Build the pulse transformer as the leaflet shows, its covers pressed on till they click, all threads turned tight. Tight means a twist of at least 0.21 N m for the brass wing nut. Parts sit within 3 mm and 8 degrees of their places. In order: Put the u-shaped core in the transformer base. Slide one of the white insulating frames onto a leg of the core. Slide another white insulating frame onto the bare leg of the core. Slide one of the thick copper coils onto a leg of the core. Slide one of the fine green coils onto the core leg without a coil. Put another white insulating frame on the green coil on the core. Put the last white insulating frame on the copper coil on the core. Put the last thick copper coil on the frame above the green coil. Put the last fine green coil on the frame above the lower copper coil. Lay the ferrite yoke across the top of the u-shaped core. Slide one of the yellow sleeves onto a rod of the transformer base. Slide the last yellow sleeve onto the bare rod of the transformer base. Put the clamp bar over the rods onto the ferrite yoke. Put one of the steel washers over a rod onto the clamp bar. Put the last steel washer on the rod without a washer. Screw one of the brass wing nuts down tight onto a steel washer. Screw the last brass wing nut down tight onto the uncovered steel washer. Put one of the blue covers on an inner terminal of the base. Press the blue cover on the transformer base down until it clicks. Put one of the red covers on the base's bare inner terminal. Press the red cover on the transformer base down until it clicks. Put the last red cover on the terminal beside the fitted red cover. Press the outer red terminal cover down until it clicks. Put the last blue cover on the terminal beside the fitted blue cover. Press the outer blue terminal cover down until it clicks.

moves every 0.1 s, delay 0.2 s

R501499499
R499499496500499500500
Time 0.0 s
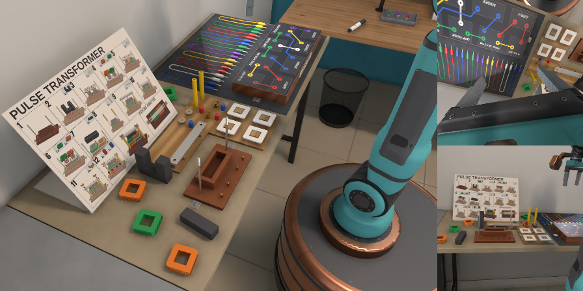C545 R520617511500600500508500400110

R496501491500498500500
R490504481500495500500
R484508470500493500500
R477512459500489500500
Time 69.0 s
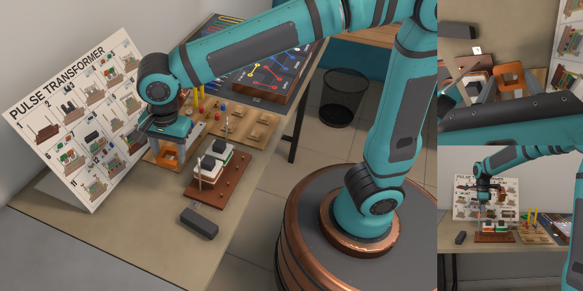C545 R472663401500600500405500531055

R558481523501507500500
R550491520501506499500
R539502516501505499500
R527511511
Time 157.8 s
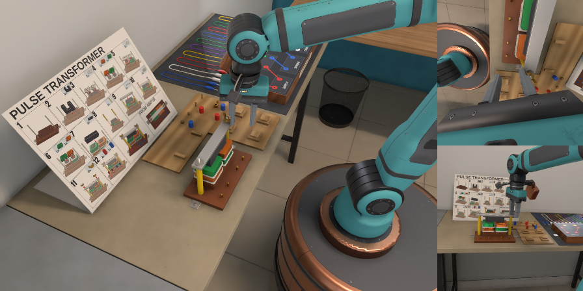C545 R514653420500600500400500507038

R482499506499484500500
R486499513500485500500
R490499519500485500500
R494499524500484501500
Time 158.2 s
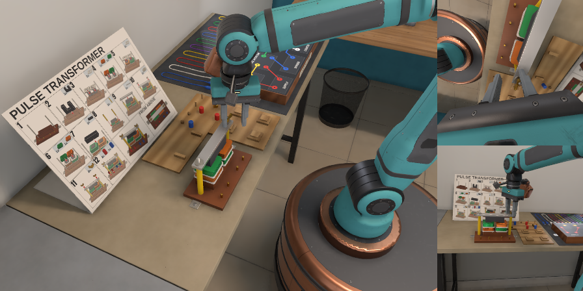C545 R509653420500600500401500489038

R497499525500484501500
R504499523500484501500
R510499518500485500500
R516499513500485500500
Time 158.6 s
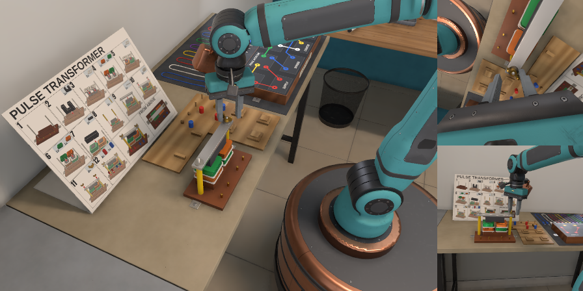C545 R506653427500600500404500471038

R518499507501485500500
R517499499501485500500
R515499491501485500500
R513499486500484500500
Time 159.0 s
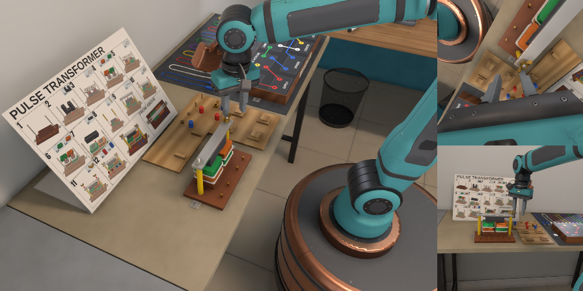C545 R511653431500600500412500453038

R510499484500484500500
R503499483500484500500
R494499485500485500500
R486500487499484500500
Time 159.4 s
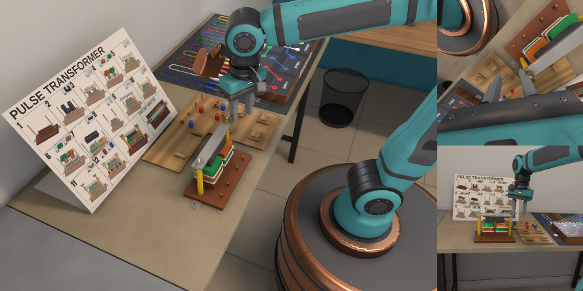C545 R514653426500600500422500438038

R482499492499484500500
R480499500499484500500
R480499507500485500500
R480499513500485500500
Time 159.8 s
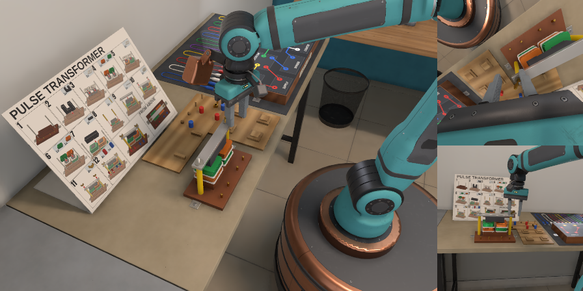C545 R509653423500600500435500424037

R482499516500485500500
R488499519500484501500
R496499520500484501500
R504499519500485501500
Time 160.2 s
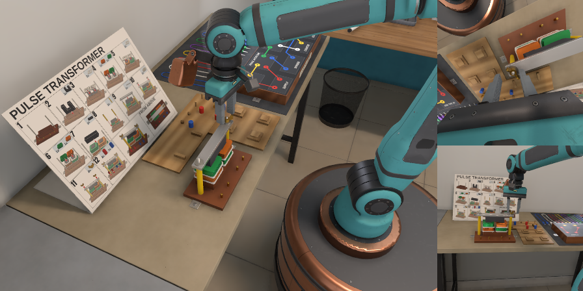C545 R503653427501600500447500415038

R509499517500485500500
R514499510500485500500
R517499503500484500500
R519499497501484500500
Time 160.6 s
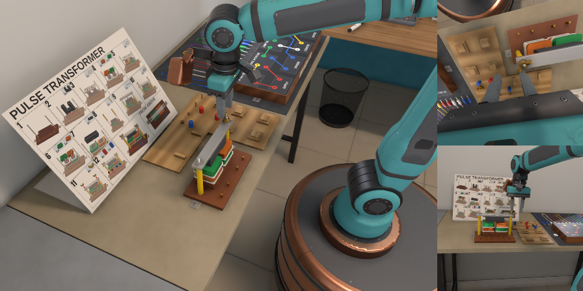C545 R504653433500600500463500407038

R518499493501484500500
R513499488500485500500
R506499484500485500500
R499500481500485500500
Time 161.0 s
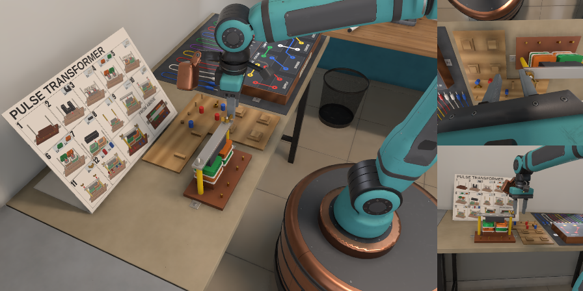C545 R510653432500600500480500402038

R493499482500484500500
R486499486500484500500
R482499491499486500500
R486499492499491500500
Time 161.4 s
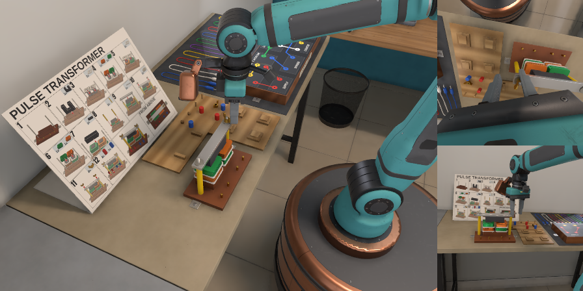C545 R509653427500600501498501400038

R493499492
hold
R501499496
R501499498500500500500
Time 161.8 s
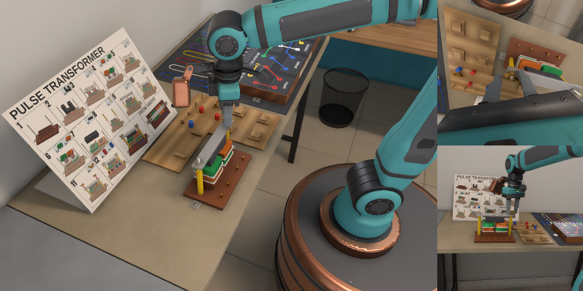C545 R505653424500600500508500400038

hold
hold
R501499500500500500462
hold
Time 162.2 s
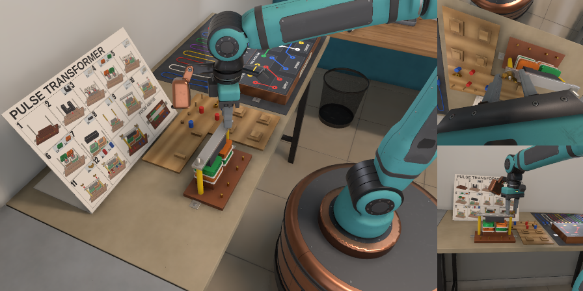C545 R505653423500600500509500400038

hold
hold
hold
R501499500500512500500
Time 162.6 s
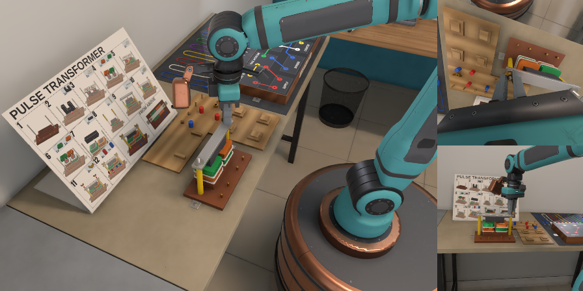C545 R505653423500600500509500400012

R501499500500529500500
R501499500500546500500
R501499500500555500500
R501499500500557500500
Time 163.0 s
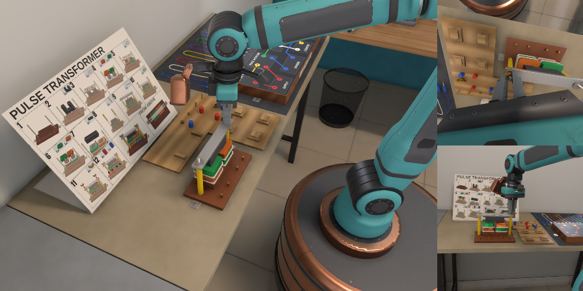C545 R505653423500600500490500400012

R501499500500557500500
R501499500500553500500
R501499500500548500500
R501499500500543500500
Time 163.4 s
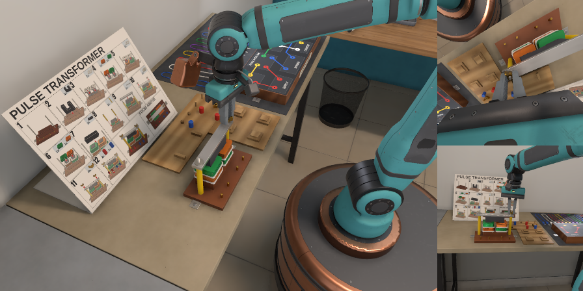C545 R505653423500600500432500427012

R501499500500538500500
R501499500500536500500
R501499500500534500500
R501499500500534500500
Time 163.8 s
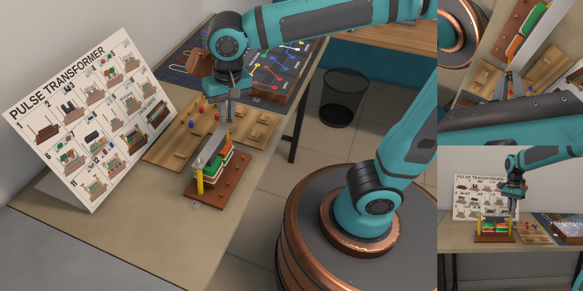C545 R505653423500600500406500467012

R501499500500533500500
R501499500500529500500
R501499500500493500500
hold
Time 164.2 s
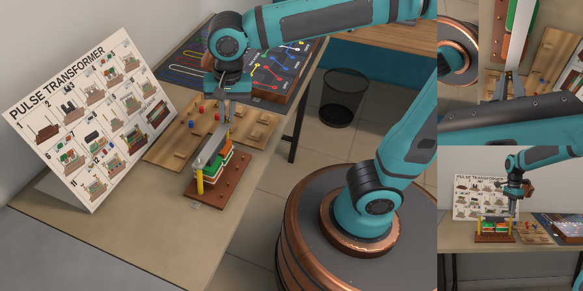C545 R505653423500600500400500504012

hold
hold
hold
R501499500500498500514
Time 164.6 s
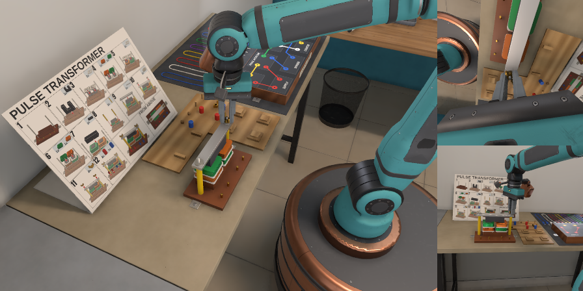C545 R505653424500600500400500495012

hold
hold
hold
R501497500
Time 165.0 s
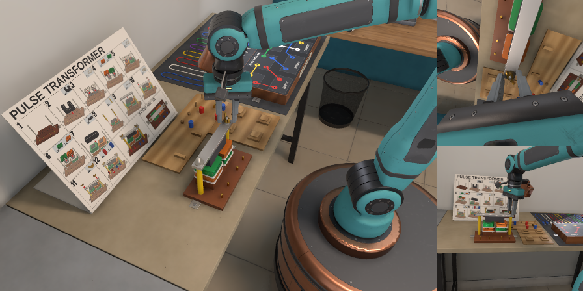C545 R505653424500600500400500494026

R501492500
R501484500
R501473501
R500467505500502500500
R499468514500504501500
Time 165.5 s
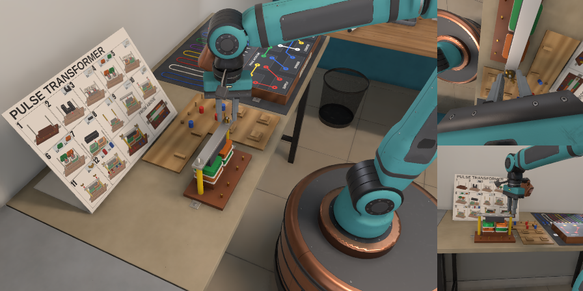C545 R505651424500600500400500493026

R498479524500506500500
R496496537500509500500
R494511546500512500500
R493522553500514500500
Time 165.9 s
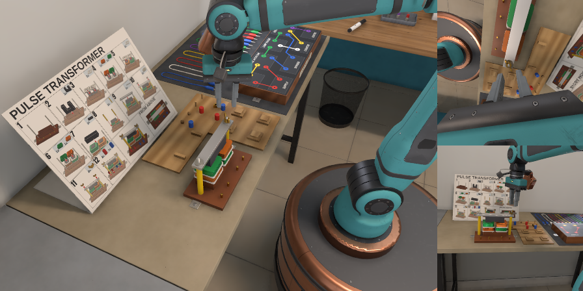C545 R504642427500600500400500497026

R494527556501515500500
R494529557501515500500
R494530558501515500500
R493530558501515500500
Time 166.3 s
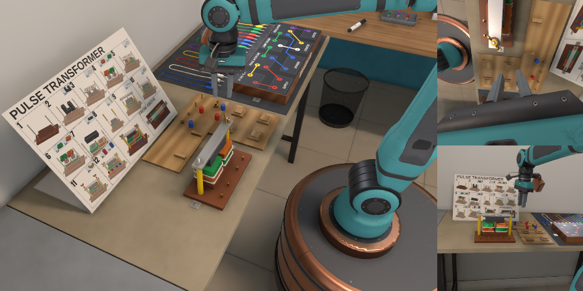C545 R502647443500600499401500511026

R493532556501515500500
R494534552501513500500
R496537544501511500500
R497538533501509500500
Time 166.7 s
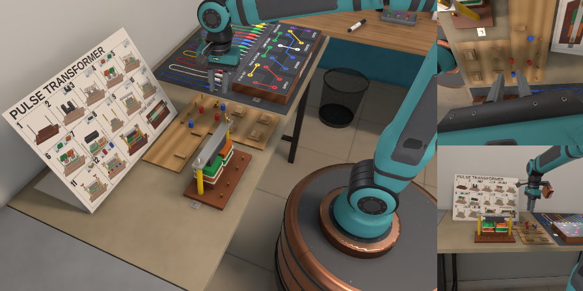C545 R499657462500600499404500528026

R498536521
R499529510501503500500
R501521504
hold
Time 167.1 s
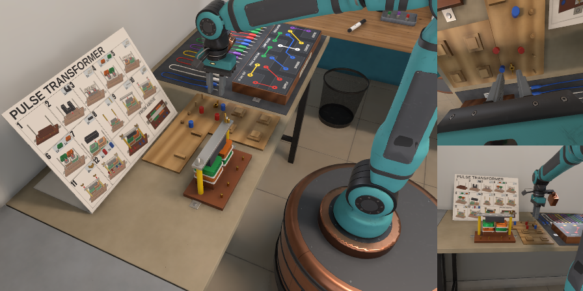C545 R497670474500600499408500538026

hold
hold
hold
R500499499500500501490
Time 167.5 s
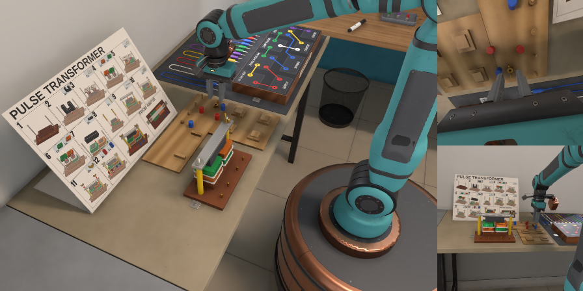C545 R497675476500600500408500539026

R500501499
R499503500500501500500
R499505500
R500506500500501500500
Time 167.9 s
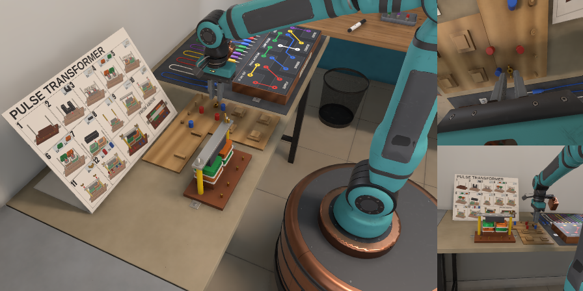C545 R497675476499600500408500539016

R501505499
R501505499
R501505499
R501506499
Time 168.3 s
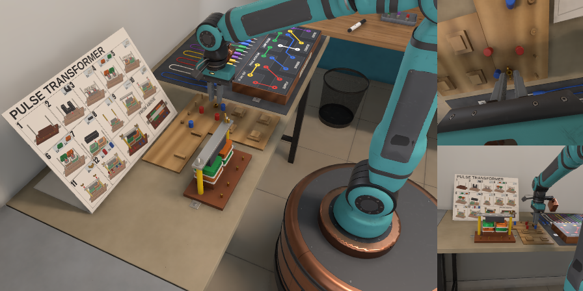C545 R497678476500600500408500540016

R502505499
R502505499
R502505499
R501505499
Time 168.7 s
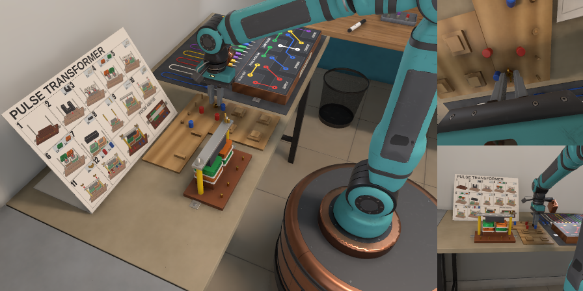C545 R497680476500600500408500540016

R501505499
R501505499
R501504500
hold
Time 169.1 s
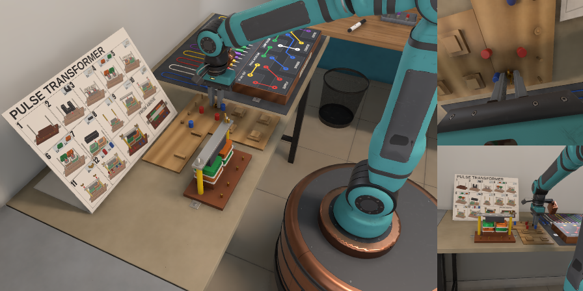C545 R497682475500600500408500540016

hold
R501499499
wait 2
R501499499500500500484
hold
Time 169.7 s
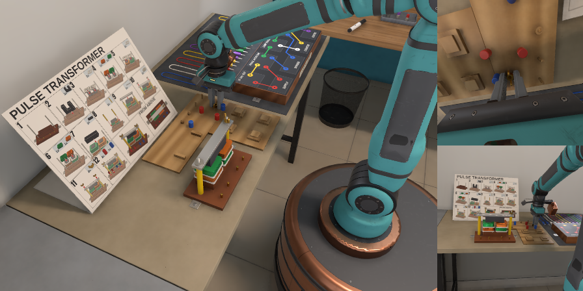C545 R497683476500600500408500540016

hold
hold
R500496500
R500491500
R501481499
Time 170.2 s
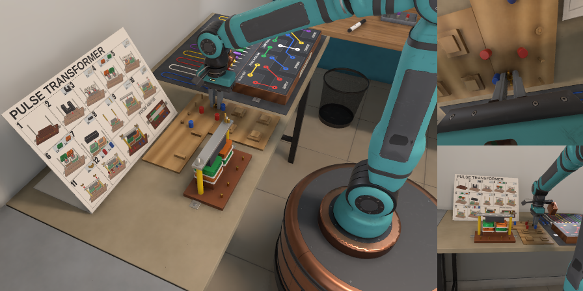C545 R497683475500600500408500540013

R501467499
R501454495500499500500
R499447488500496500500
R498449476500492500500
